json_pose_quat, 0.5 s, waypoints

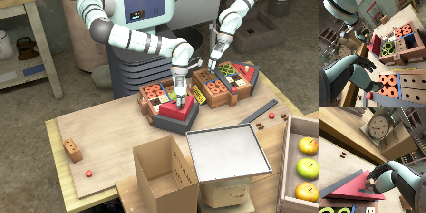R 562 -39 154, -9 -1 -100, 88 -46 -7, 9, tips 13 27 104, 21 48 105, 5 49 105. L 456 162 179, 0 -1 -100, -63 78 0, 39, tips 13 -13 105, 20 -65 105, 5 -65 105. Base. Camera 1480 -457 1107, -68 25 -69, 38 93 -4
{"right": {"position": [0.562, -0.039, 0.154], "rotation": [0.019, -0.854, -0.519, 0.040], "gripper": 0.009, "thumb": [0.013, 0.027, 0.104], "index": [0.021, 0.048, 0.105], "middle": [0.005, 0.049, 0.105]}, "left": {"position": [0.456, 0.162, 0.179], "rotation": [0.003, 0.334, -0.943, 0.003], "gripper": 0.039, "thumb": [0.013, -0.013, 0.105], "index": [0.020, -0.065, 0.105], "middle": [0.005, -0.065, 0.105]}, "base": [0.000, 0.000, 0.000]}

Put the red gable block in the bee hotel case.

{"right": {"position": [0.560, -0.039, 0.151], "rotation": [0.019, -0.854, -0.519, 0.039], "gripper": 0.000, "thumb": [0.014, 0.037, 0.102], "index": [0.020, 0.044, 0.104], "middle": [0.005, 0.045, 0.103]}, "left": {"rotation": [0.003, 0.334, -0.943, 0.004], "thumb": [0.012, -0.013, 0.105], "index": [0.020, -0.064, 0.105]}}
